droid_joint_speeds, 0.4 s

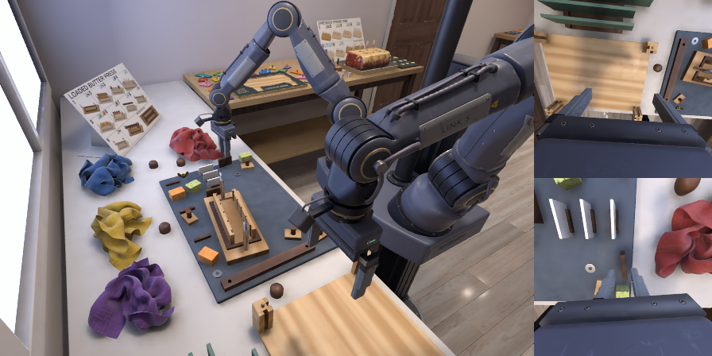R joints 29 28 -12 99 -15 42 -35, 381 -477 876, -1 0 -100, 11 -99 0, 28. L joints -7 20 -5 90 -19 72 9, 471 249 1064, 0 0 -100, 0 -100 0, 110. Torso joints 528. Base. Camera 743 493 1486, -40 -71 -58, -88 48 2

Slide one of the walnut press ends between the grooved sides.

[0.04, 0.02, 0.01, -0.02, 0.01, 0.01, -0.07, 0.74, 0.00, 0.00, 0.00, 0.00, 0.00, 0.00, 0.00, 0.00, 0.000, 0.000, 0.000, 0.000]
